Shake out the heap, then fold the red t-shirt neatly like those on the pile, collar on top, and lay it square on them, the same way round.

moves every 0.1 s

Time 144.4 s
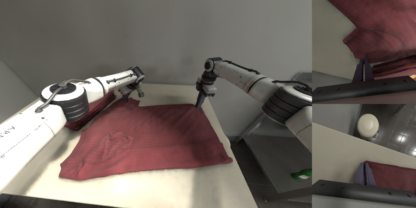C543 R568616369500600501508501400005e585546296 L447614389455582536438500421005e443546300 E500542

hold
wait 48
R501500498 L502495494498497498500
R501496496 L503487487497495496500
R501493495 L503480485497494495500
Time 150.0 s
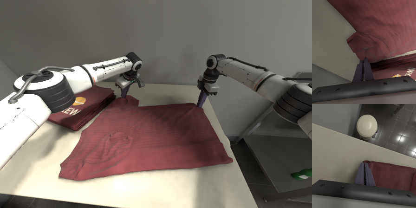C543 R568612366500600500508500400003e590543294 L449602379461589524449501414004e436538299 E500542

R501492496 L503481485497494495500
R501492494 L502482484497494495500
R500493493 L502483482497493494500
R500493493 L501483481497493494500
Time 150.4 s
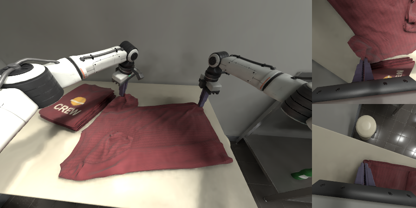C543 R568609363500600500508500400003e593542292 L450595373466592518457501410004e430534299 E500542

R501492493 L501483481497493494500
R501493492 L501483482497492494500
R501493492 L502483482497492493500
R500493493 L502484482497493493500e485490495
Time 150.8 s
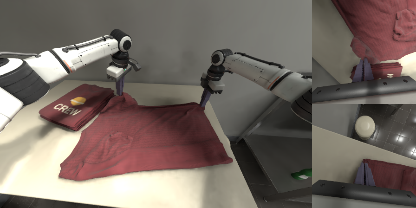C543 R568605360500600500508500400003e597541290 L451586363475596510469501405004e424531297 E500542

R500493493 L501483482497493494500
R500493492 L501483482497492494500
R501493492 L502484482497492493500
R501494492 L501485481498493493500
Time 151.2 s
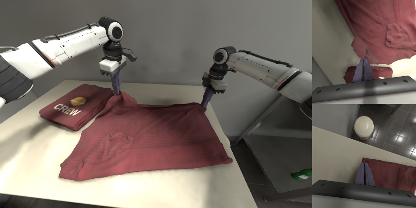C543 R569602356500600500509500400003e600540289 L451579355483599504480500402004e418528295 E500542

R500496492502500500500 L501488480499493493500e480493492
R501496492 L502490479499492492500e478492490
R501496492502500500500 L502490479498492492500e480494490
R501496492502500500500 L502489480498493492500
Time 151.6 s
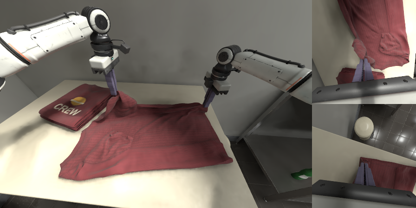C543 R569600353500600504508504400003e605539286 L452574346495600501491501400004e408524291 E500542

R501497492502500500500 L502491480499493493500
R501499492503500500500 L502497479500494496500
R500502492503500500500 L502505479501496498500
R500503492503499501500 L502508479502497500500
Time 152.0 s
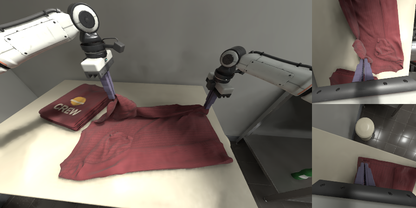C543 R569600350501600508508507401003e610539282 L453573338500600502499502400004e400526287 E500542

R501502492504500501500 L501508479502497500500
R501502491504500500500 L502508479501497500500
R500502491504500500500 L502509480501497500500
R500504493504500500500 L502512480502496499500
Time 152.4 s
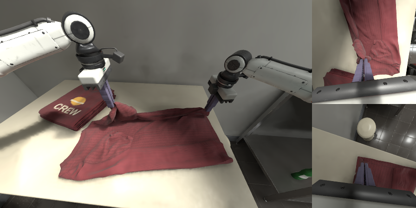C543 R569601345500599515509515401003e615540277 L453578328500600506504506400004e394528283 E500542

R501505493504500500500 L501516479503495499500
R501506493504500500500 L501518479503494499500e487505490
R501505493504500500500 L502518480502494499500
R500505493504500500500 L502517480502494499500
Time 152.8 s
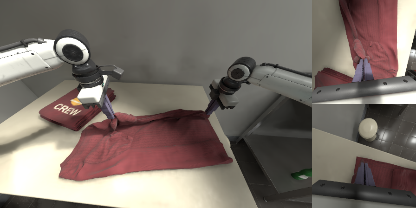C543 R570603343500598520508520402003e619542273 L454585320500600510512510401004e388531279 E500542

R500506494505500500500 L501517480502494500500
R501505495504500500500 L501517483502497500500
R501504496503500500500e503501495 L503516487502500500500e497526499
R500504497503500500500e505499493 L502516489e503553503
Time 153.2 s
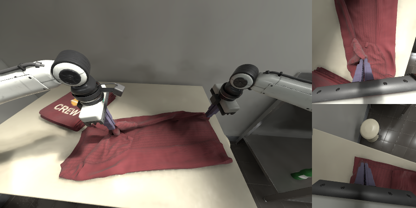C543 R570606341501596527508527404003e622544269 L455593312500599514517514402004e385538277 E500542

R500504497503500500500 L501515490501500500500e512569503
R500504497503500500500 L499514491e513564498
R500503497503500500500 L499514490501499500500e509543494
R500505497503500500500 L500517488502499500500e506533491
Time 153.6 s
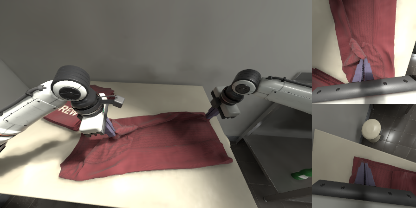C543 R570607339501595531508531405003e624543267 L455599308500599516518515403004e390562276 E500542

R500506496504500500500 L501520486502500500500e505534488
L501515490e503522491
Le502507497
R500500500
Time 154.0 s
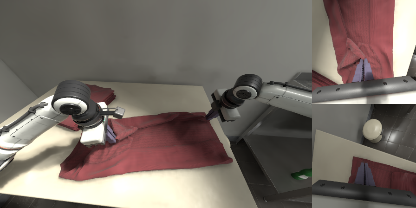C543 R570609338501594534508534406003e625544265 L455604304500599517517517403004e391572273 E500542

hold
hold
hold
R503496499 L498499498498504501500e496492501
R506491498 L495498497496508501500e492484501
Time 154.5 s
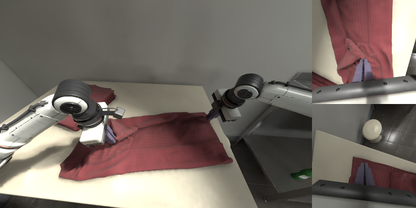C543 R571608338501594534509534406003e625544264 L454604304500599515513515402004e390570273 E500542

R507489497 L493496497495509501500e489481500
R507491497 L494497497494509501500e491482501
R505497496 L495499497495507501500e493486500
R503503494 L496502497497505500500e494491497
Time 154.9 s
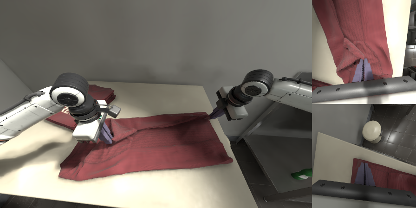C543 R573605336501594534508534406003e627542262 L452603302500600507501507400004e386563273 E500542

R502505493 L497503496498504500500e495493497
R502506494 L497504496498504500500e495494497
R500509497 L499507498499504500500e496496497
R497511499 L501510499500503500500e498497498
